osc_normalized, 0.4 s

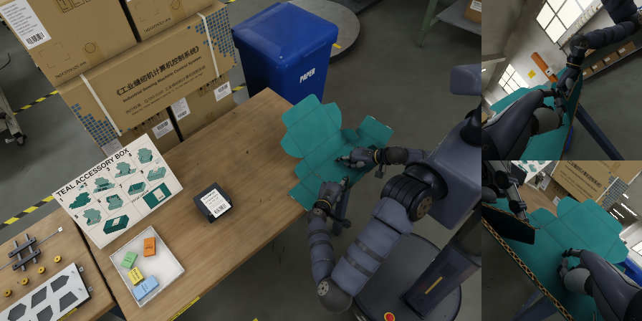R 403 -1 788, 26 10 -96, 91 31 28, 0, tips 33 78 94, 29 115 119, 6 40 64, -10 38 59, -22 38 54. L 336 159 830, 21 -51 -84, -34 76 -55, 0, tips 32 -78 95, 29 -111 121, 6 -40 64, -10 -37 58, -22 -37 54. Base. Camera -107 773 2047, 55 -28 -79, -60 -79 -14

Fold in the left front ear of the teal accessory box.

[0.000, 0.000, 0.000, 0.000, 0.000, 0.000, 1.00, 0.000, 0.000, 0.000, -0.002, -0.019, 0.009, 0.000, 0.000, 0.000, 0.000, 0.000, 0.000, 0.000, 0.000, 0.000, -0.107, -0.080, -0.053, 0.139, 0.061, -0.119, 1.00, 0.000, 0.000, 0.000, 0.004, -0.007, -0.004, 0.000, 0.000, 0.000, 0.000, 0.000, 0.000, 0.000, 0.000, 0.000, 0.000, 0.000, 0.000]
